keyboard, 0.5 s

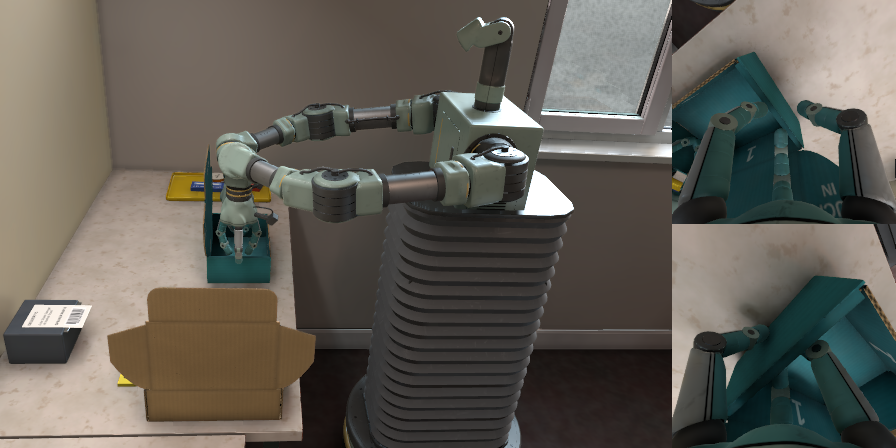R -205 818 1506, 11 99 -4, 34 -8 -94, 11, tips 0 -27 144, 5 -4 147, -5 -5 147. L -177 751 1276, 1 100 0, 13 0 -99, 40, tips 0 26 146, 21 -18 150, -23 -18 150. Base. Camera 1627, 4 46 89, 100 -8 0

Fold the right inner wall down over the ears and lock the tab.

R> d1 r1 z9 L> d27 r7 w57 i1 e15 j2 z42 thumb 0 21 0 index 20 -4 -4 middle -18 -5 -3
